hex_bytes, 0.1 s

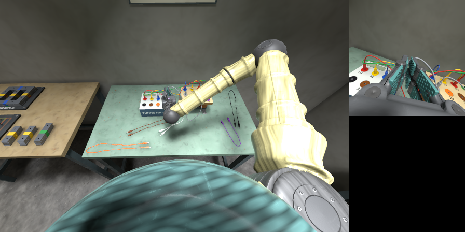R -49 571 629, -14 17 98, 99 0 14, 6. Base. Head -16 53. Camera 809, 0 80 60, 100 0 0

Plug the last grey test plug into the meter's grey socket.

73C7D083080284D7EFFFF800800800800800
